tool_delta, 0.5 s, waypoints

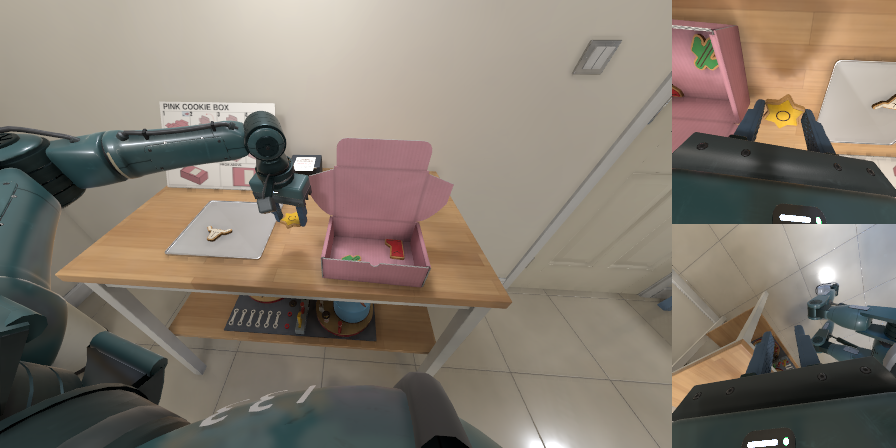R 436 274 69, -8 100 4, -33 1 -95, 30. L -106 330 414, 5 98 20, -96 -1 27, 52. Base. Head 19 40. Camera 446, 0 64 77, 100 0 0

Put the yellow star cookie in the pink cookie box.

R500500500 L458371511498500484497 B500500500
